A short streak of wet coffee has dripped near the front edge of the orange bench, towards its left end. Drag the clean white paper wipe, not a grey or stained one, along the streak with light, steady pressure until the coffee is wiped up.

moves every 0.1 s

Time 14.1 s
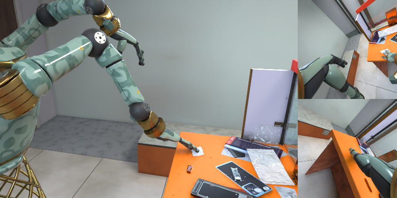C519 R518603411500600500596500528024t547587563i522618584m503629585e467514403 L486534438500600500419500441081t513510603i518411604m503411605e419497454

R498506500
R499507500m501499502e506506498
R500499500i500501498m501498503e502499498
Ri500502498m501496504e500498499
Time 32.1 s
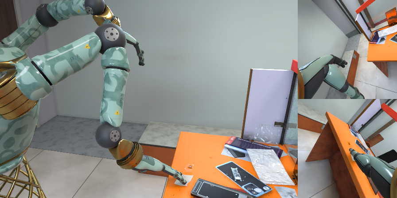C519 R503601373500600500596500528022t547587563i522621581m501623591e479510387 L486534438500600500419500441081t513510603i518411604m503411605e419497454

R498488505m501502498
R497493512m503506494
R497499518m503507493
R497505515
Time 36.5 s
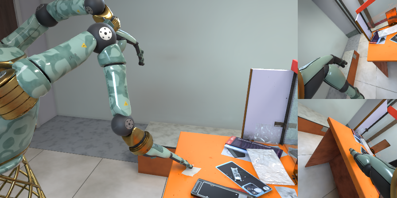C519 R510603390501600500596499527025t547587563i522621581m504630585e473510395 L486534438500600500419500441081t513510603i518411604m503411605e419497454

R499502503m503497503
R500501504m503496504
R500501504
R499502504
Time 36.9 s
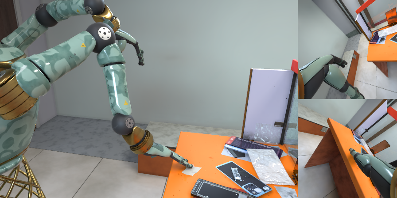C519 R510603391502600500596499527025t547587563i522621581m503628587e473510396 L486534438500600500419500441081t513510603i518411604m503411605e419497454

R499502504
R499502504m504498501
R499502504m504498501
R499502504m504498501
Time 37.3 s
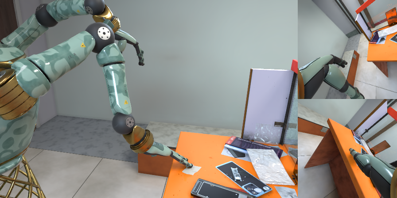C519 R510603392502600500596498527025t547587563i522621581m503628587e472510396 L486534438500600500419500441081t513510603i518411604m503411605e419497454

R499502504m504498500
R499501504m505498500
R500501504m505500498
Rm504498500
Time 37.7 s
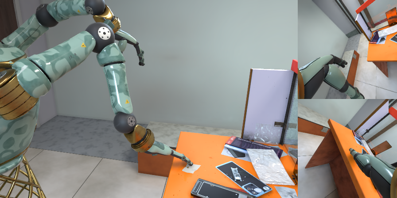C519 R511603393501600500596499528025t547587563i522621581m505628585e472510396 L486534439500600500419500441081t513510603i518411604m503411605e419497454

R499500503m502496502
R499500504m501496503
R500501504m500497503
R500501506m500499502
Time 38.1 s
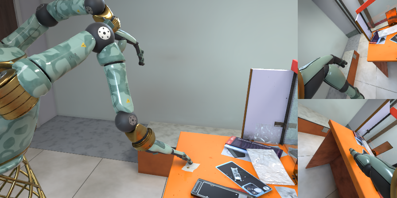C519 R511603394500600500596500528024t547587563i522621581m506627585e471510397 L486534438500600500419500441081t513510603i518411604m503411605e419497454

R501501508m500499503
R502502510m500498504
R503501512m500496505
R503501514m501496505
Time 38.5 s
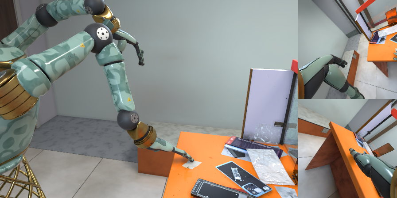C519 R512603398501600500596499528025t547587563i522621581m503628585e470510398 L486534438500600500419500441081t513510603i518411604m503411605e419497454

R503502514m502497504
R502502511m503499502
R500501507
R499501503m503497503
